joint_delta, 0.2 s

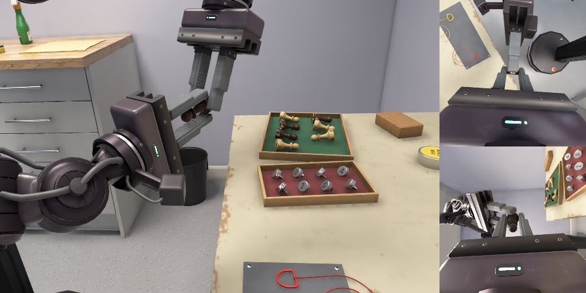R joints 45 3 -64 72 -29 31 -54, 445 285 192, -13 98 15, -2 15 -99, 26. L joints -43 105 49 110 -73 31 -135, 442 298 199, 6 -43 -90, -99 -14 0, 26. Torso joints 691. Camera 803 -10 350, -67 61 -43, 69 72 -5

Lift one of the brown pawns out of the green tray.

R500499500500500500499474 L500501500500501501501512
